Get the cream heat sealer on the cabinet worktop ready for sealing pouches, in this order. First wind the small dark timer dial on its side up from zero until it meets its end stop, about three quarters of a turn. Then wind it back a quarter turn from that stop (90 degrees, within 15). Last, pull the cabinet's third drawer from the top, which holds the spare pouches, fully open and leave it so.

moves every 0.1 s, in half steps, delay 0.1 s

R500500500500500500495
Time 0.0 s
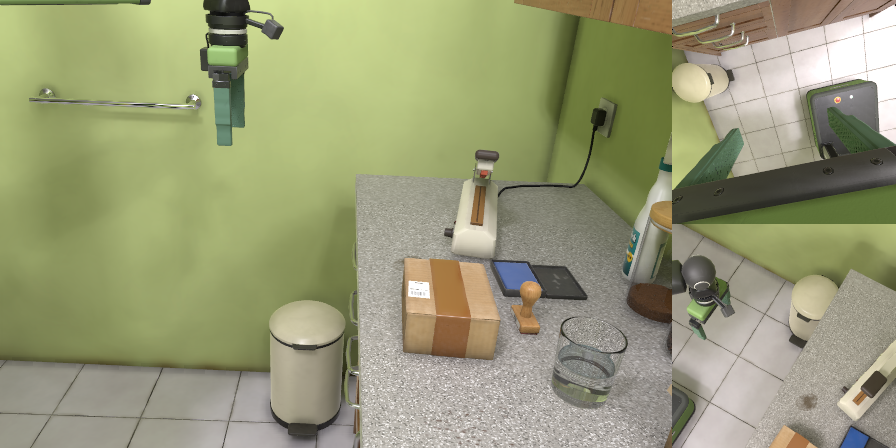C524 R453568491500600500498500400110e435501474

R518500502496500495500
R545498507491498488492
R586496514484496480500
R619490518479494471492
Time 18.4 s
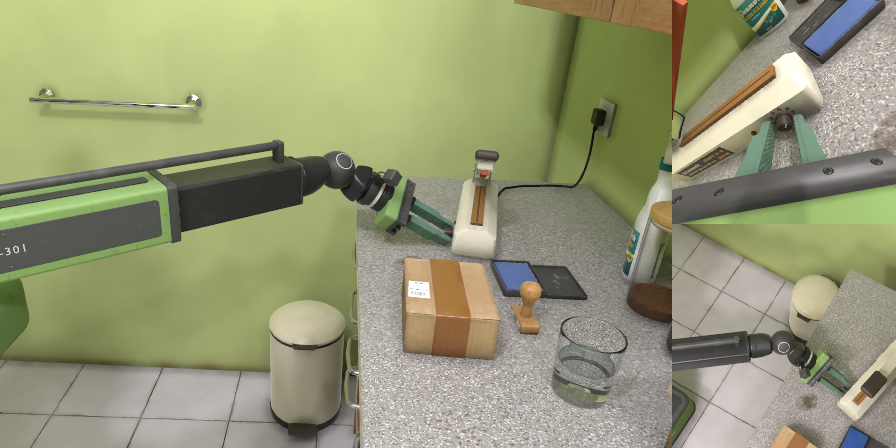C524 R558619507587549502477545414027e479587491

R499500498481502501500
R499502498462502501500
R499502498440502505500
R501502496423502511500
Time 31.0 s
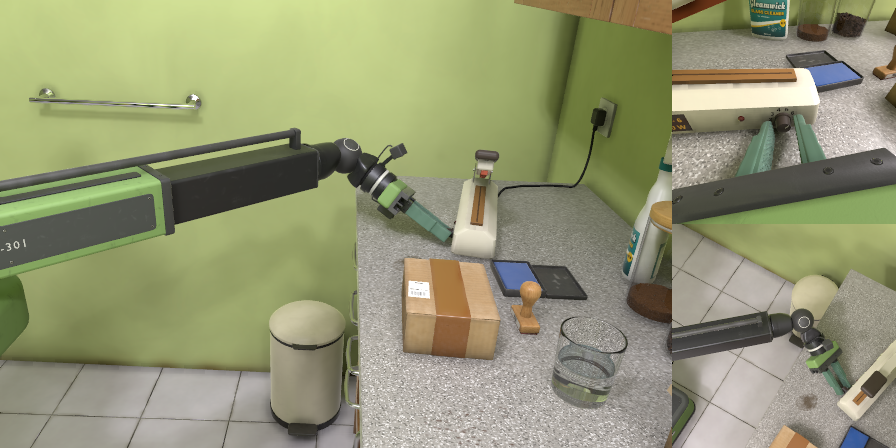C524 R557620506580549465475475407027e485587512

R443490519495496498500
R415480529487490494500
R401470538475482494500
R405466543464474496500
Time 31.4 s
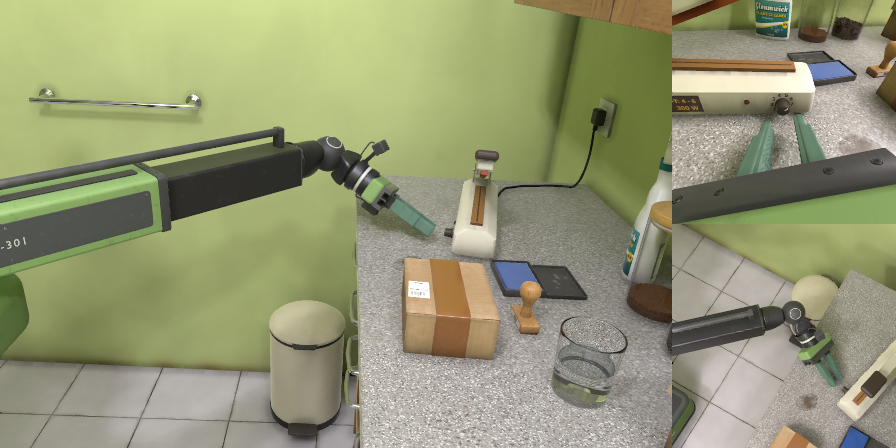C524 R543616511584544467481467408027e472587515

R421468546459470498500
R434472547456468501500
R445478548455468504500
R451482547455468506500
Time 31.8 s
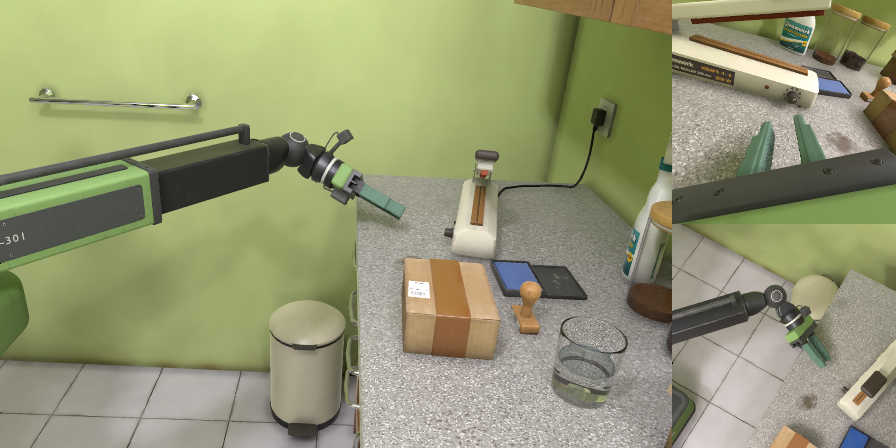C524 R531611519589537473498444417027e457587518

R454488549455468506500
R454492549456468507500
R454496549454466508500
R454500549455466510500
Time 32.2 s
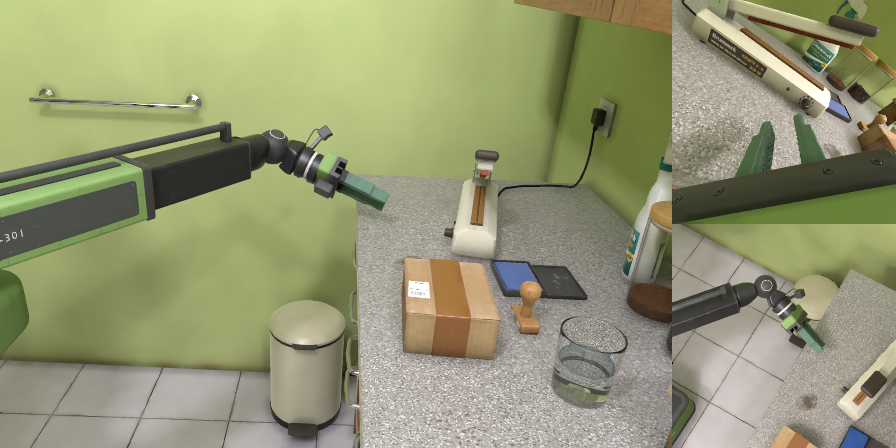C524 R524610527591535480513426434027e448587520

R455504551455468510500
R455510551457468511503
R452516549458468513500
R448522549459466515500
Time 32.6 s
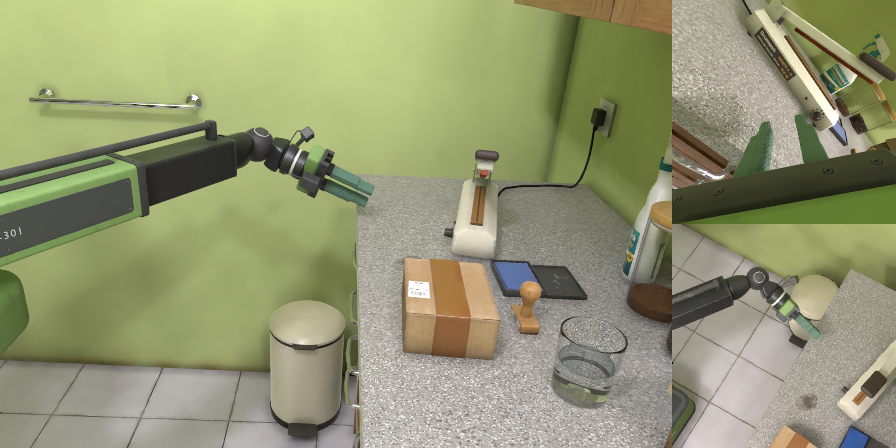C524 R516611535592537488529414459030e440587523

R443530548457466518500
R441540547461468521500
R433556544466470529500
R426572536472474536500
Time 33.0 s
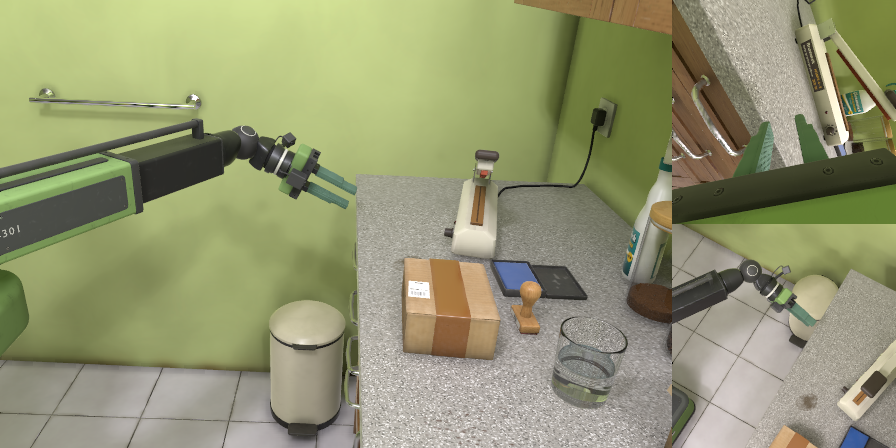C524 R506618544589546496545412488030e434587525

R428576524482480538500
R439570514490488538500
R461548504497496527500
R481526501
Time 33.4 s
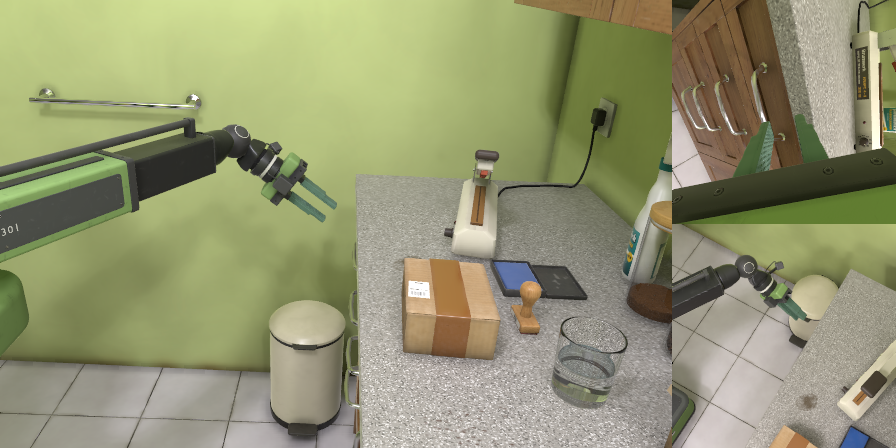C524 R495629547578563499563422499030e431587526

R494510500
hold
hold
hold
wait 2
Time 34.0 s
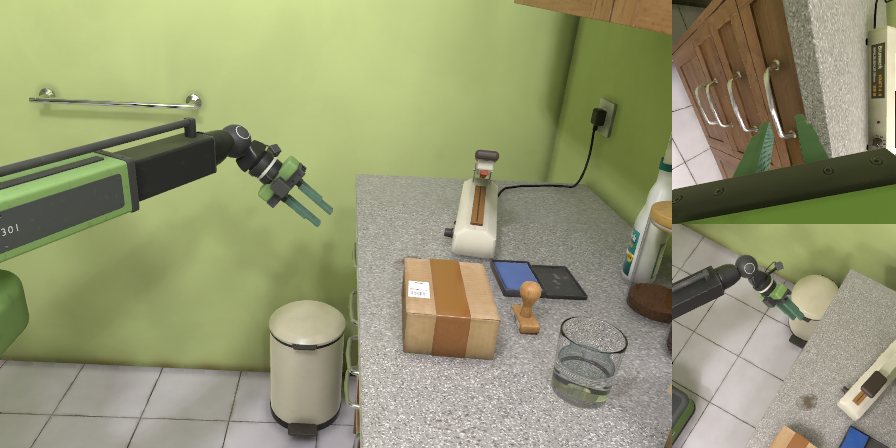C524 R495630547576565499565424499030e431587526

R500506500
R500512500e500514500
R500524500e500524500
R500532500e500532500
R500542500e500542500
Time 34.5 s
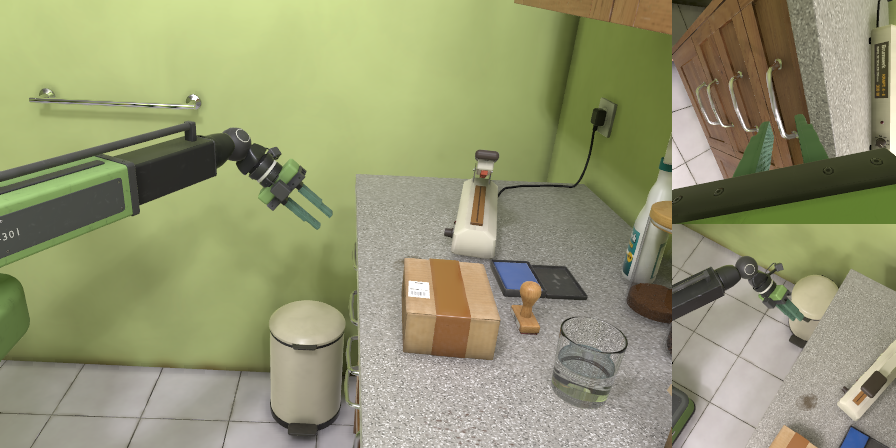C524 R495633547576565499565424499030e431590526

R500550500e500548500
R500558500e502554499
R500566500e504556501
R502570499e506556500
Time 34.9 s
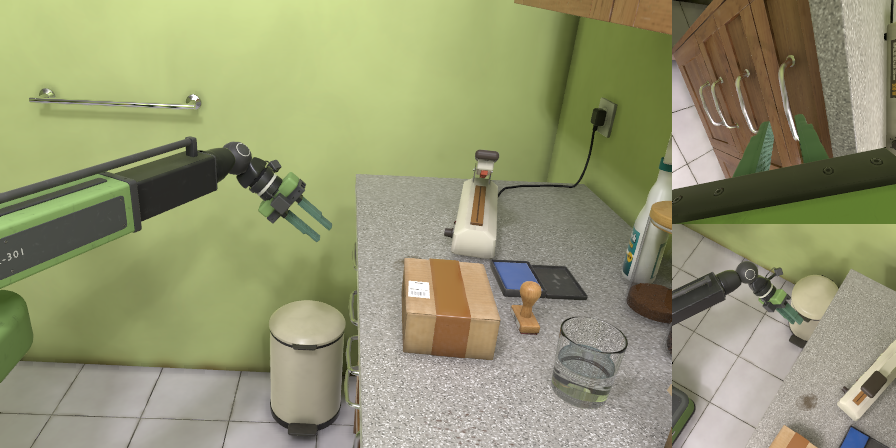C524 R495644547576566499566424499030e431599526

R502568499e506556500
R500564500e502556499
R500562500e500556500
R500562500e500556500
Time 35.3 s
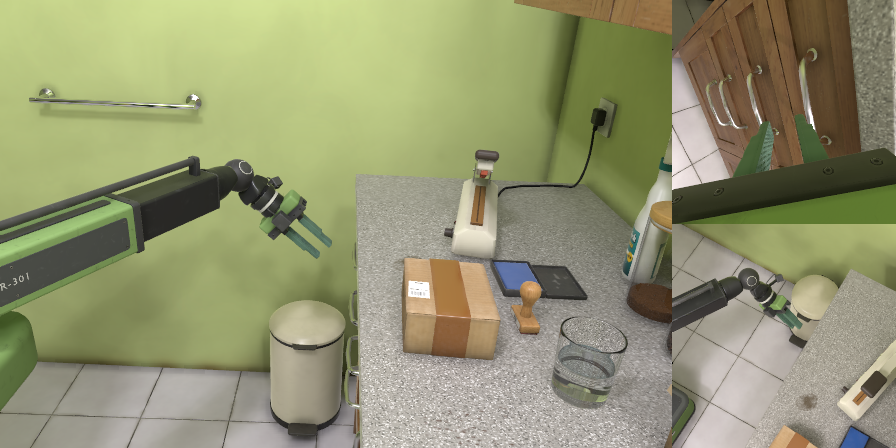C524 R495653547575566499566425499030e431609526

R500562500e500556500
R500564500e502556499
R500560500e500556500
R500562500e500556500
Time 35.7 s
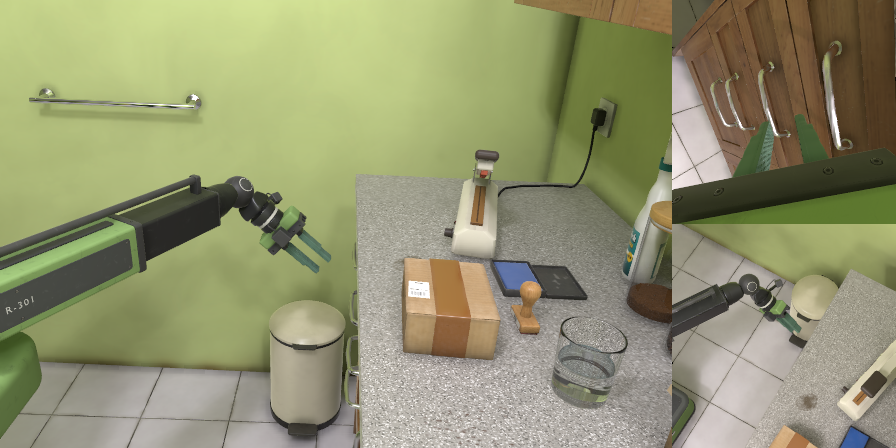C524 R495663547575566499566425499030e432619526

R500562500e500556500
R500562500e502556499
R500562500e502556499
R500562500e502556499
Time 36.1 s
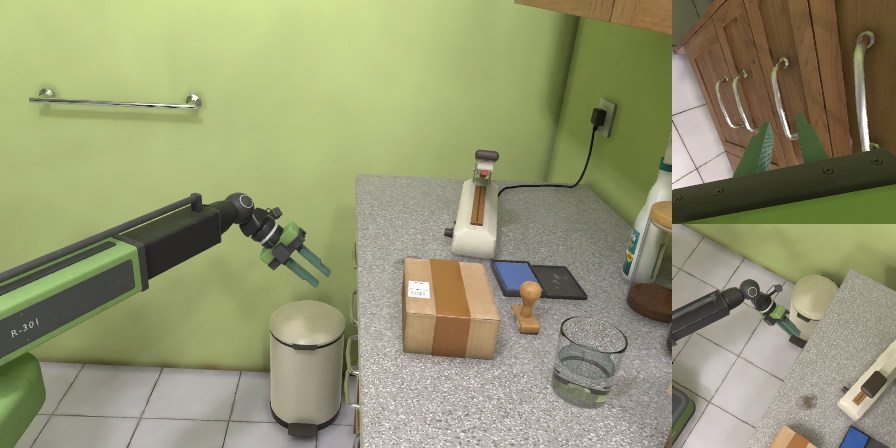C524 R495673547575566499566425499030e431629526

R500564500e502556499
R500564500e502556499
R500562500e502556499
R500562500e500556500
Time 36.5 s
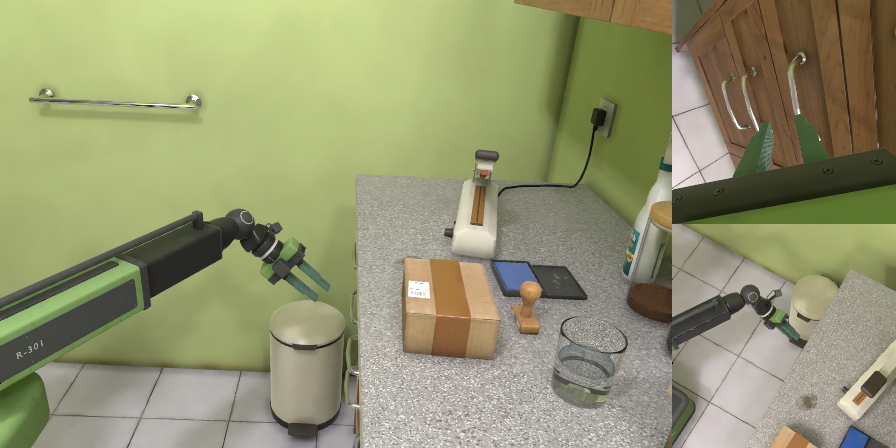C524 R495685547575566499566425499030e432639526

R500562500e502556499
R500562500e500556500
R500562500e502556499
R500562500e502556499
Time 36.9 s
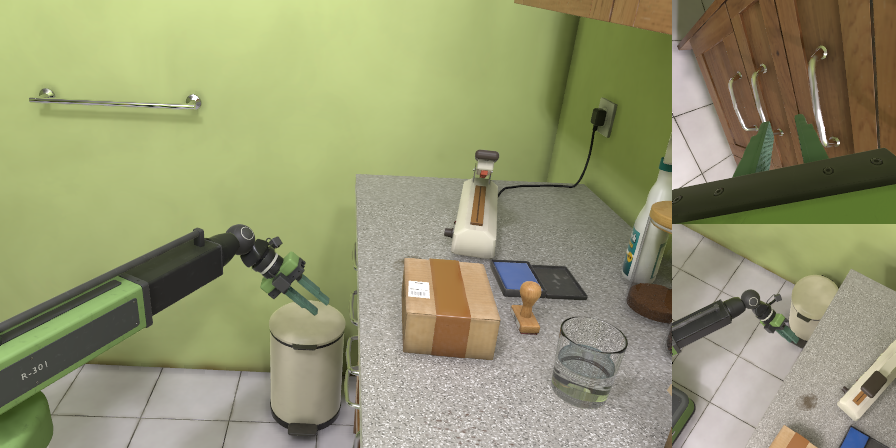C524 R495693547575566499566425499030e431649526

R500564500e502556499
R500562500e502556499
R500560500e500556500
R500560500e500556500
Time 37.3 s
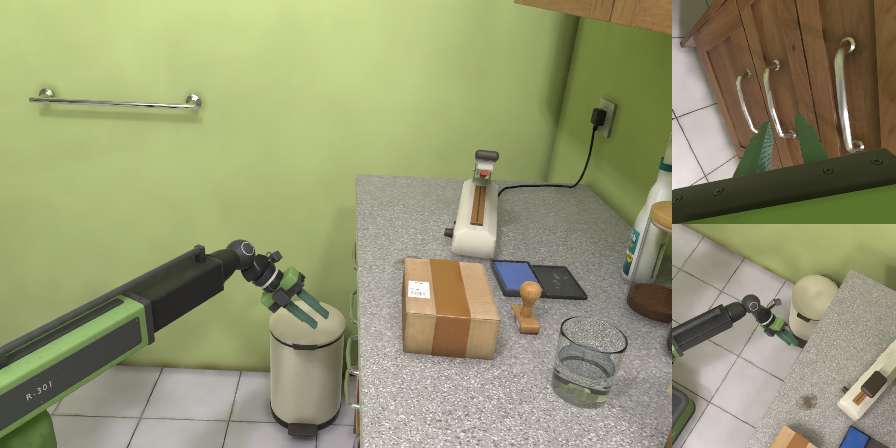C524 R495703547575566499566425499030e431659526

R500558500e500556500
R500554500e497556499
R500546500e496552499
R500536500e497540499
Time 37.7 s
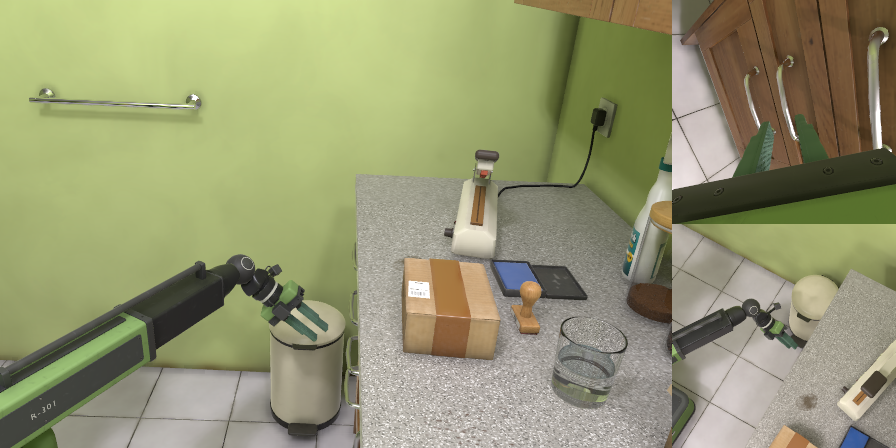C524 R495712547576565499565424499030e431669526

R500524500e500526500
R500512500e500514500
hold
hold
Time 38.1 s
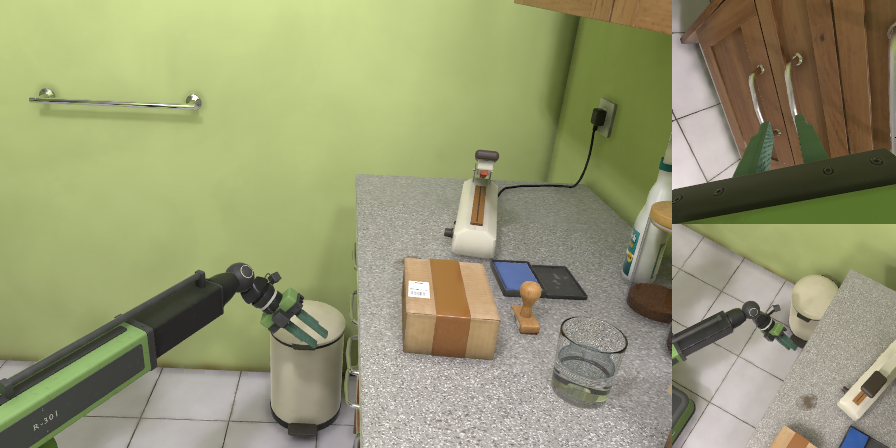C524 R495716547576565499565424499030e431672526

R502502499
R515504499499500503500
R529508498499500504500
R546514498501500508500
R555518499502500510500
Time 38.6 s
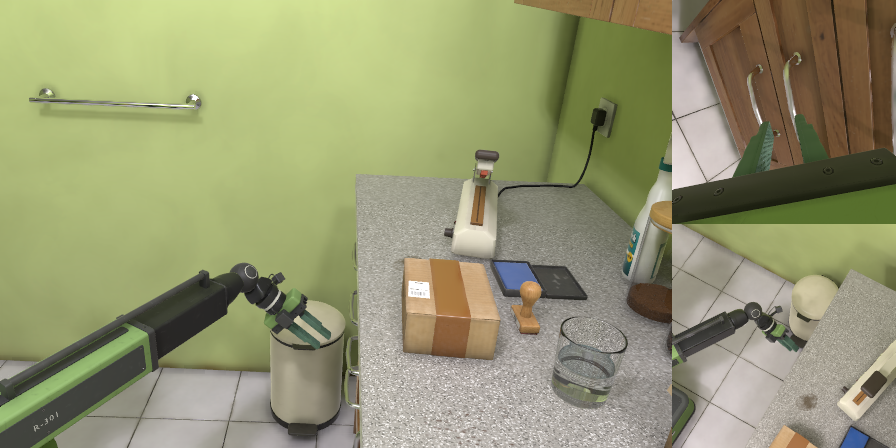C524 R500717547574567499567426499030e435672526

R559522500500500513500
R556524501499500515500
R548530502500500517500
R540532500501500521500
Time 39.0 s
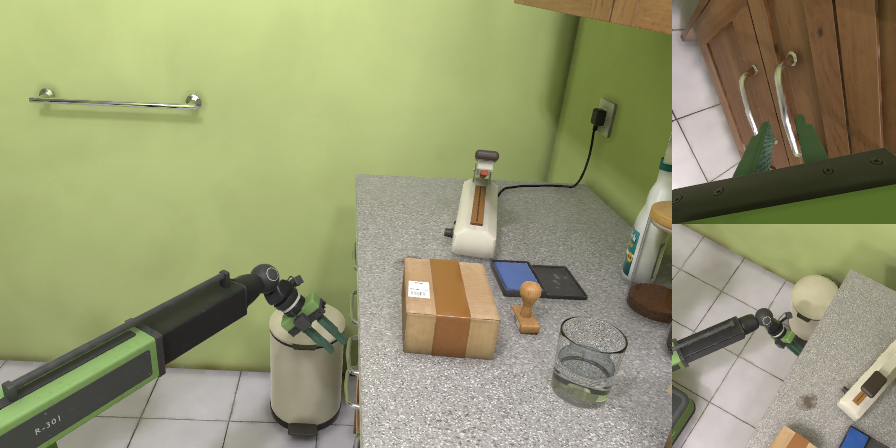C524 R508721547569573499573431499030e447672527

R532534499500500523500
R525534499500500523500
R517530500501500521500
R513522500502500516500
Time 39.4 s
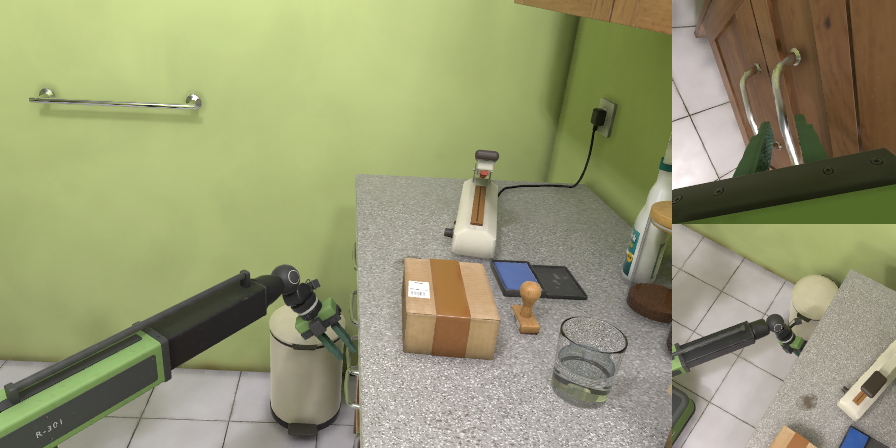C524 R513727547559581499581441499030e458672528

R506512500
hold
R500502500
R500502500500500500470
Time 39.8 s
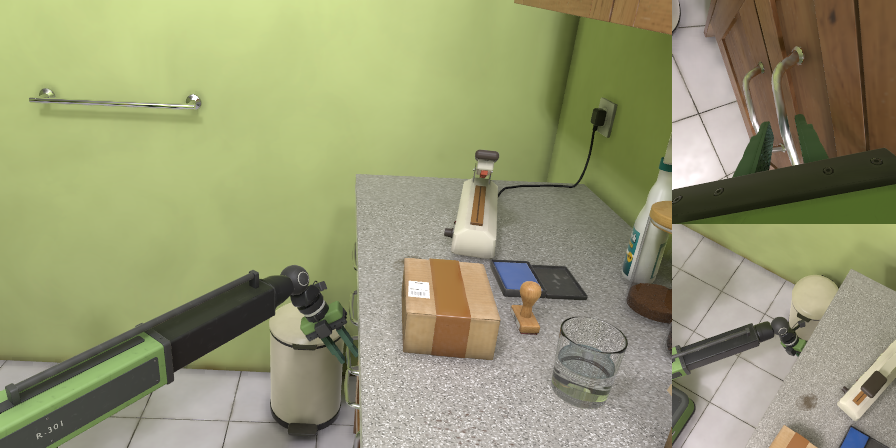C524 R514728547555584499584445498030e461672528

hold
hold
hold
hold
hold
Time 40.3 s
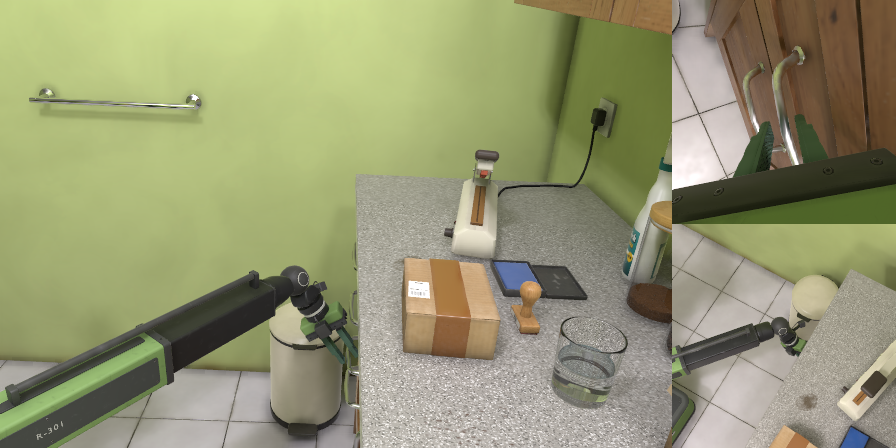C524 R514728547555583499583445498017e461672528

hold
hold
R494502500
R472502499
R444502499
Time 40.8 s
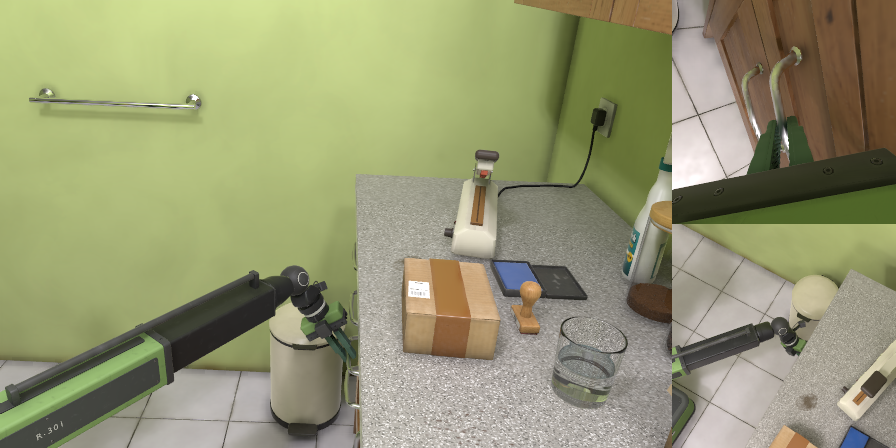C524 R514728547555583499583445497012e461672528

R406502500
R379502499
R366502500
R364502500
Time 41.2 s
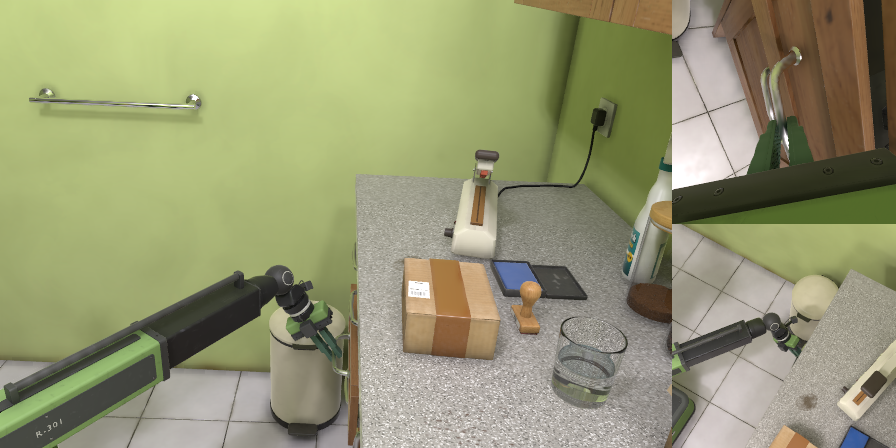C524 R499728547556583500583444497012e445672527

R360502500
R360502500
R360502500
R360502500
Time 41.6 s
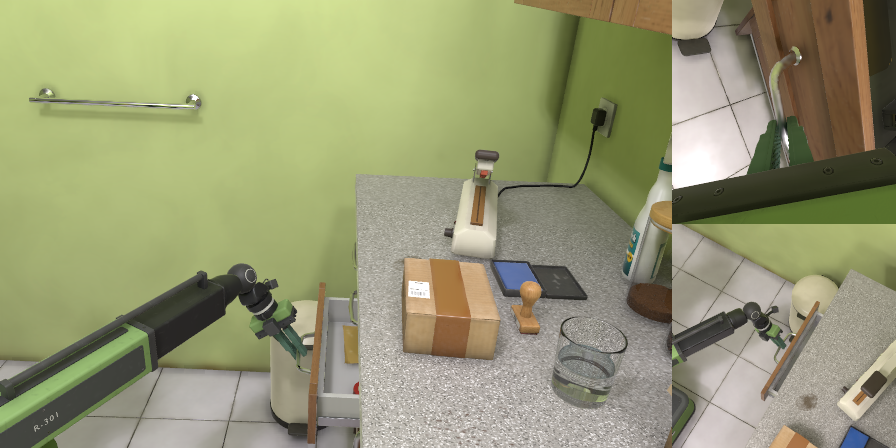C524 R476728547556583500583444497012e424672525

R360502500
R360502500
R361502499
R361502499
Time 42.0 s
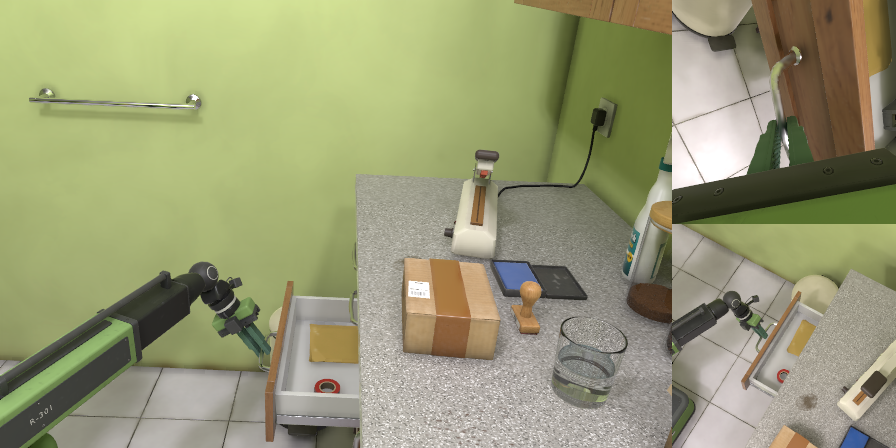C524 R453728548556583500583444497012e404672525

R361502499
R360502500
R361502499
R363502499
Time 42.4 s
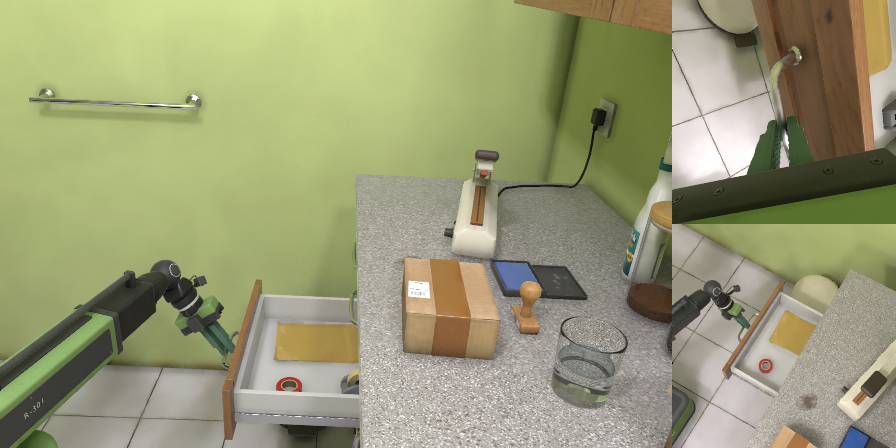C524 R430728548556583500583444497012e384672524

R374502499
R385502499
R402502499
R416502498
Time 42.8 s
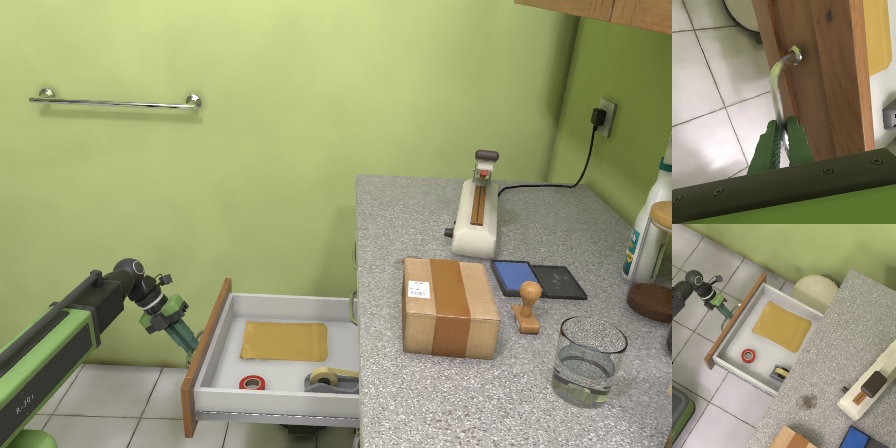C524 R409728548556583500583444497012e367672524

R435502498
R452502498
R470502498
hold
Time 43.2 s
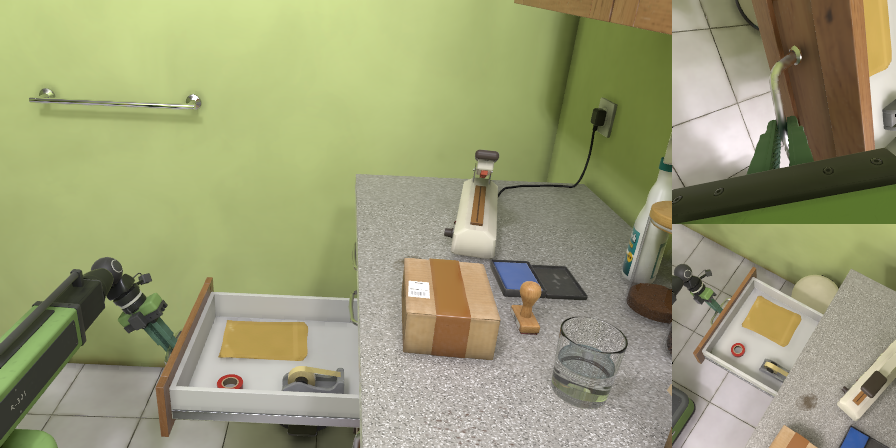C524 R398728548556583500583444497012e359672524

hold
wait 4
R493502498
R489502498
R484502497
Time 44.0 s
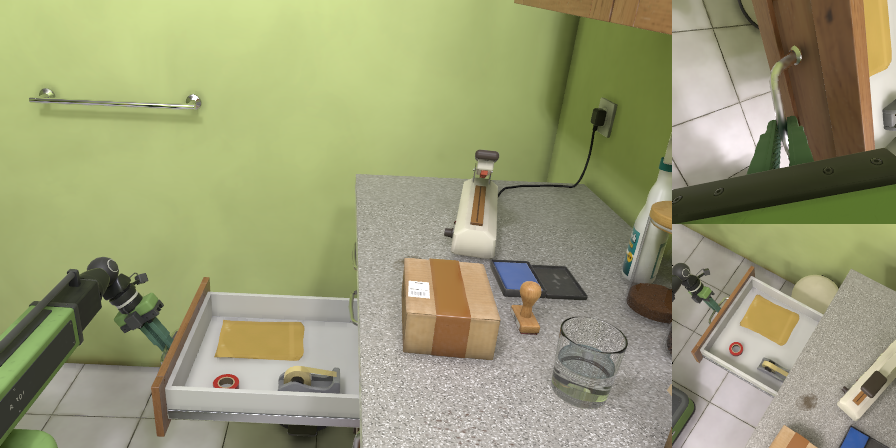C524 R397728548556583500583444497012e359672524

R482502498
R484502497
R484502497
R500500500500500500500
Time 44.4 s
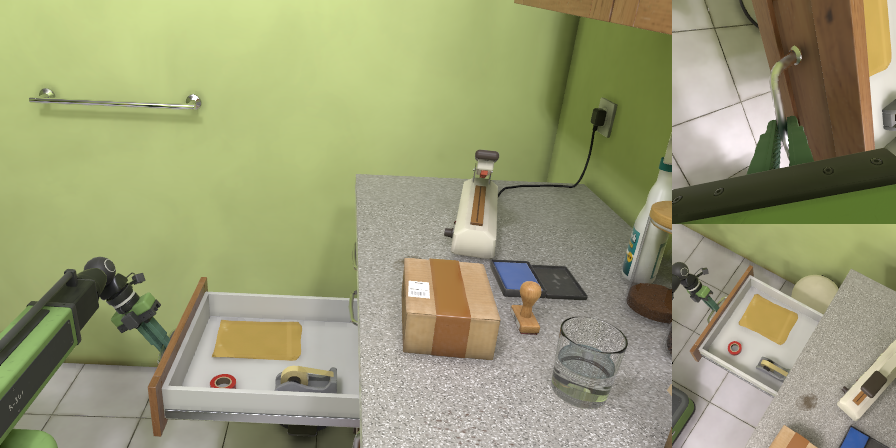C524 R396728548556583500583444497012e357672524

R499502498498498501500
hold
hold
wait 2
R499502498498498501514
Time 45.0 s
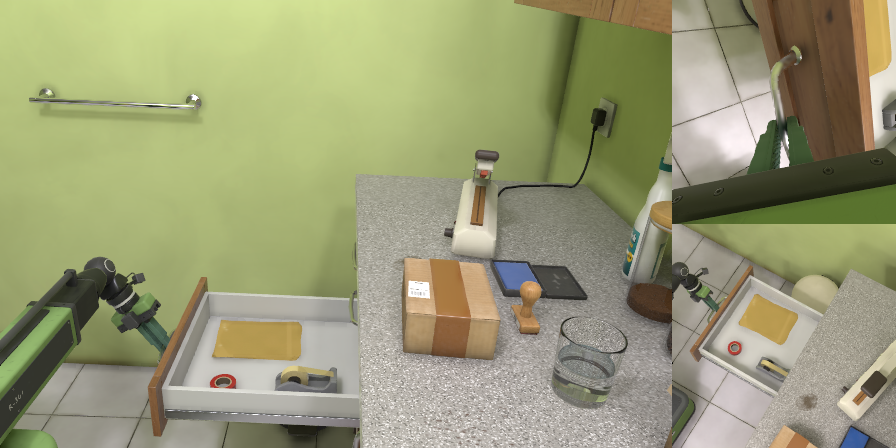C524 R396728548556583499583444497013e357672524

R499502498499498503500
R502502499
hold
R502500499498498501516
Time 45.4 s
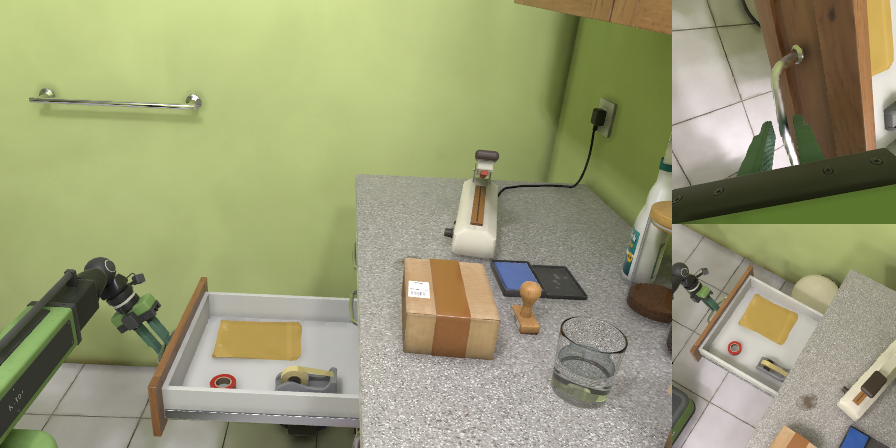C524 R396728548555584500584445498033e358672524

R497500499
R491500499
R489500500500500500500
hold
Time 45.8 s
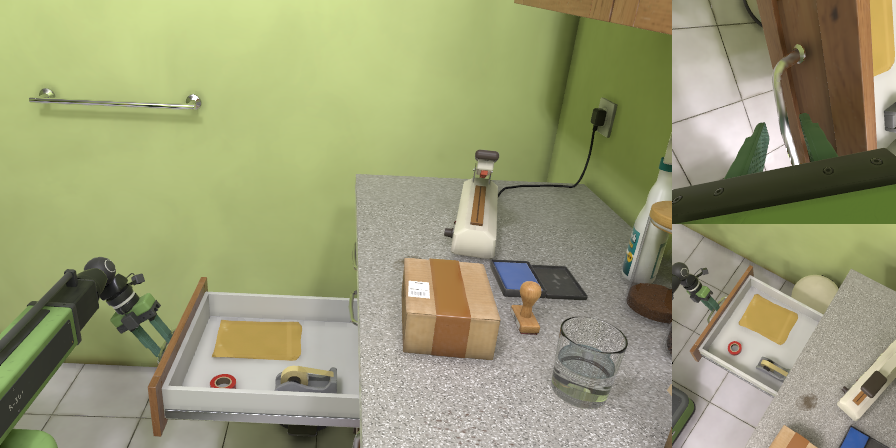C524 R394728548555584499584445499042e357672524

R498500501
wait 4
R500494500
R500484500e500484500
R500466500e500468500
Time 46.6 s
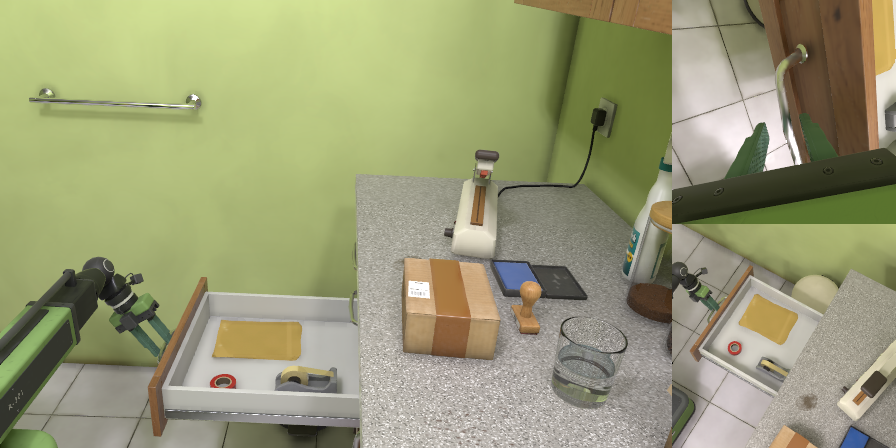C524 R394728548555584499584445499042e357672524

R500450500e498454501
R500434500e494446500
R500430500e492442501
R500432500e494444500
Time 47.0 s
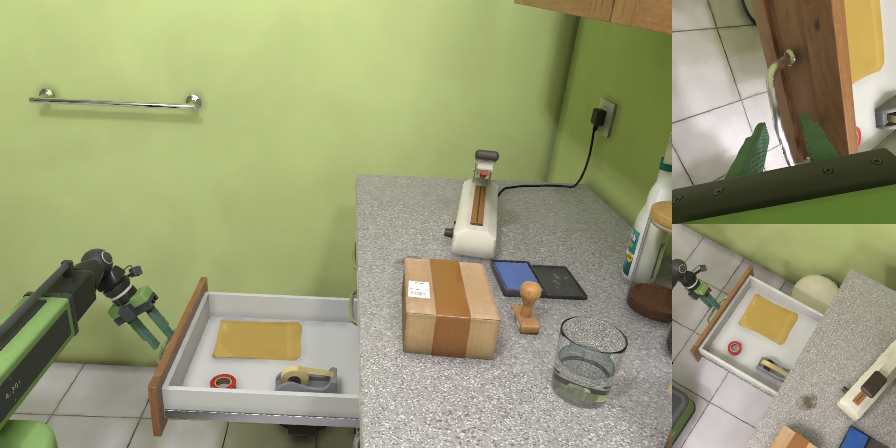C524 R394720548556583499583444499042e356663524

R500434500e496444501
R500436500e498444501
R500436500e498444501
R500436500e498444501
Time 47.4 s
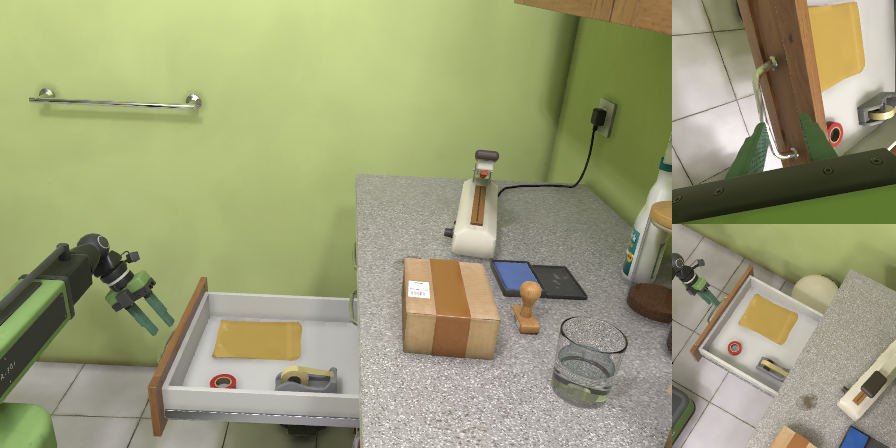C524 R394709548556583499583444499042e356653524

R500438500e500444500
R500446500e504444501
R500462500e506456500
hold
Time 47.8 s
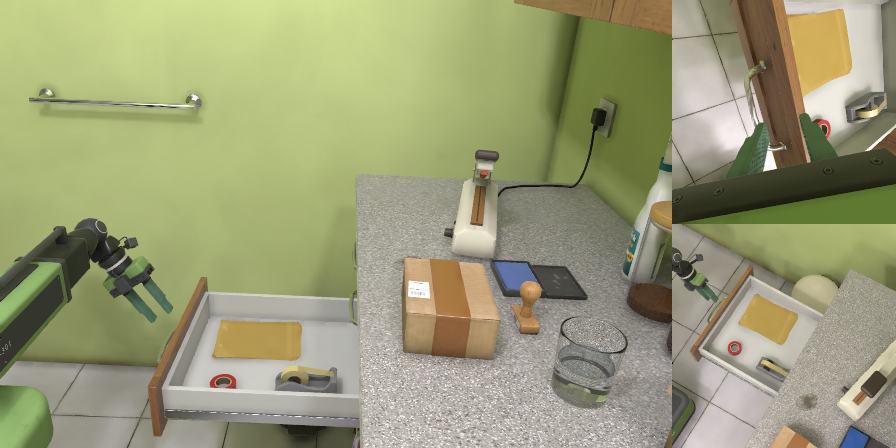C524 R394699548555583499583445499042e356643524

hold
hold
hold
hold
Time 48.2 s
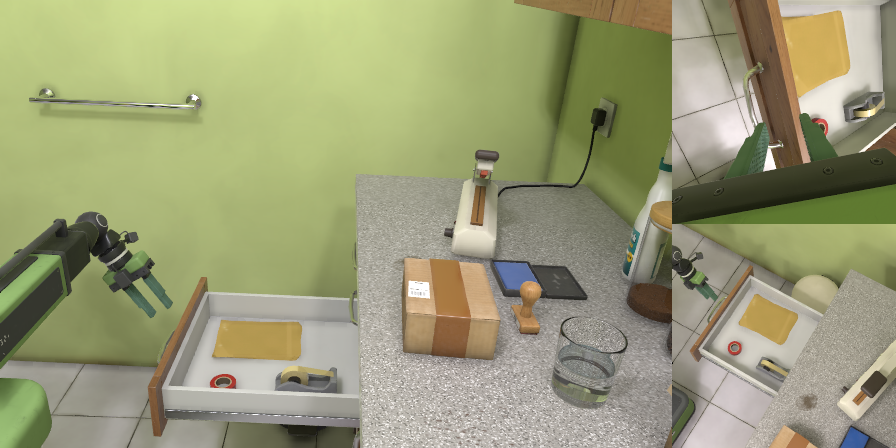C524 R394699548555584499584445499042e357642524

hold
hold
hold
hold
